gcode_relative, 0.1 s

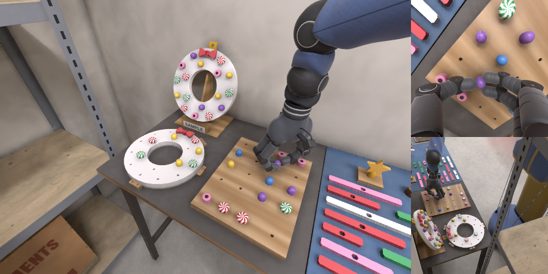R 816 -154 839, 1 1 -100, -58 82 0, 10, tips 0 -17 157, 15 15 159, -15 16 159. Base. Camera 366 -138 1263, 70 34 -62, 43 -90 -1

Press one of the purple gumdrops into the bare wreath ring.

G91 G1 X-3.2 Y5.9 Z8.9 A0.0 B0.0 C0.0 S0.0
